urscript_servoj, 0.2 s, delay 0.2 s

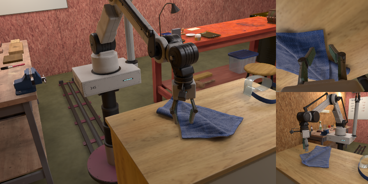R joints -3 48 117 1 89 30, 835 46 1066, 1 1 -100, -45 -89 -2, 42. Torso joints 428. Camera 1472 -396 1559, -83 35 -43, 42 91 -7
servoj([-0.0539, 0.8439, 2.0354, 0.0119, 1.5596, 0.5231])
rq_move(170)
set_torso([0.428])

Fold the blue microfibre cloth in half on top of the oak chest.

servoj([-0.0475, 0.8605, 2.0459, 0.0182, 1.5512, 0.5370])
